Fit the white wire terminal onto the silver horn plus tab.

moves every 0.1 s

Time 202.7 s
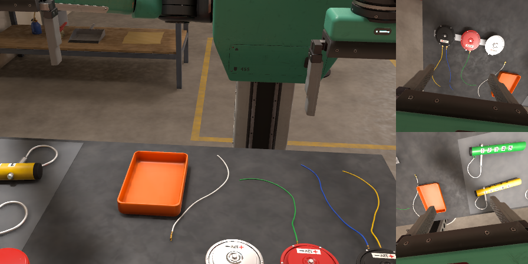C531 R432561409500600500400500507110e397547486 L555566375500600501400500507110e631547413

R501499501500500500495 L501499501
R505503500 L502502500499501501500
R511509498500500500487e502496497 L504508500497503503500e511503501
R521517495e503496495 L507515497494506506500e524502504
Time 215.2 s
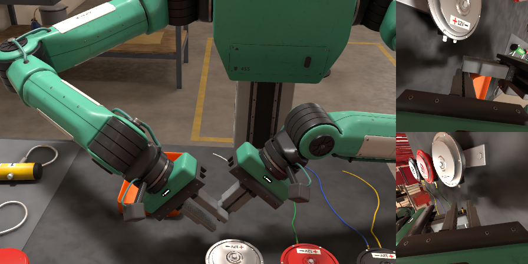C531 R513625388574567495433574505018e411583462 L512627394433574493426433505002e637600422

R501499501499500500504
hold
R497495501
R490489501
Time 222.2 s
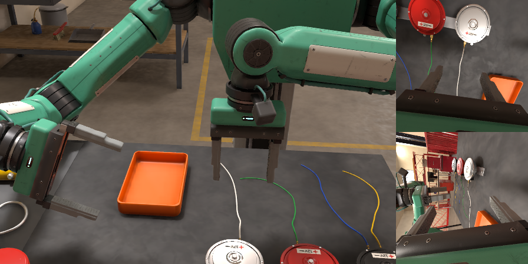C531 R468601384594534493465590474110e419616475 L522606393499600491400500507076e613564411

hold
hold
hold
hold
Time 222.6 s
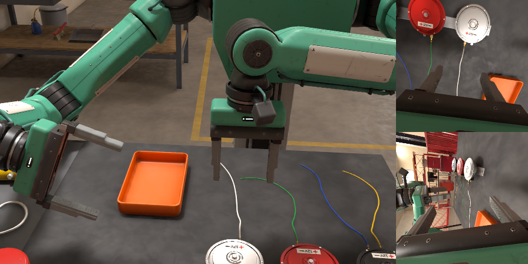C531 R468601384594534493465590474110e419616475 L522606393499600491400500507076e613564411

hold
hold
hold
hold
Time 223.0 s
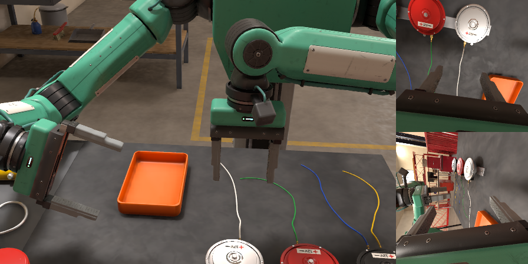C531 R468601384594534493465590474110e419616475 L522606393499600491400500507076e613564411

done
